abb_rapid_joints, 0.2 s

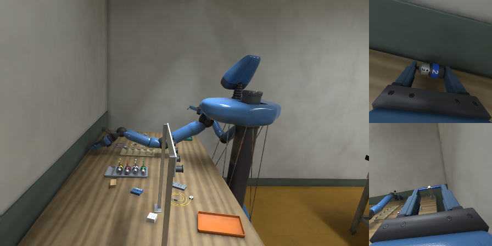R joints -3 37 94 87 -63 130, 661 18 280, 31 91 27, 95 -32 -1, 53. L joints 68 51 58 -9 -51 -170, 360 970 52, 20 82 -53, 97 -24 0, 68. Torso joints 396. Base. Camera -1167 1093 664, 85 -47 -25, -46 -88 10
T_ROB_R: MoveAbsJ [-3.3,37.4,94.0,87.4,-63.4,129.7], vmax, fine, tool0;
T_ROB_R: g_MoveTo 52.8;
T_ROB_L: MoveAbsJ [67.7,50.7,58.2,-9.1,-51.4,-170.2], vmax, fine, tool0;
T_ROB_L: g_MoveTo 67.7;
Set_torso [395.8];
Set_base [0.0,0.0,0.0];

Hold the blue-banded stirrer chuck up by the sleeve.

T_ROB_R: MoveAbsJ [-3.2,37.4,94.1,87.4,-63.4,129.7], vmax, fine, tool0;
T_ROB_R: g_MoveTo 43.0;
T_ROB_L: MoveAbsJ [67.7,50.5,58.6,-9.0,-51.6,-170.2], vmax, fine, tool0;
T_ROB_L: g_MoveTo 51.7;
Set_base [0.0,-0.1,0.0];
